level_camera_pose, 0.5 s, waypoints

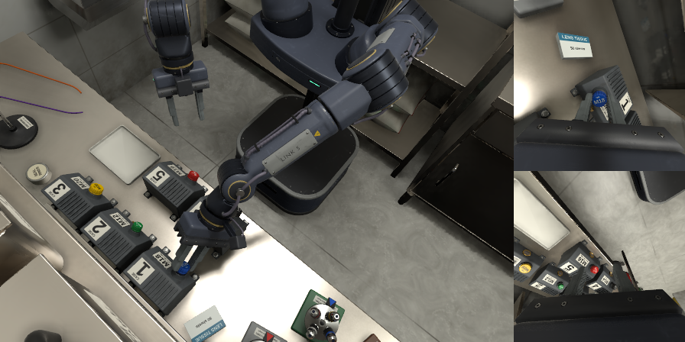R -104 675 517, 12 93 -34, 94 0 34, 50. L -90 764 196, -45 71 -54, -78 -61 -15, 26. Camera 840, 7 87 49, 100 -8 0
R474669379512593466594500534050 L477691299455571446422439485026

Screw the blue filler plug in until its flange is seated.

R474669379512594467594500534050 L478691299455571446431511572000
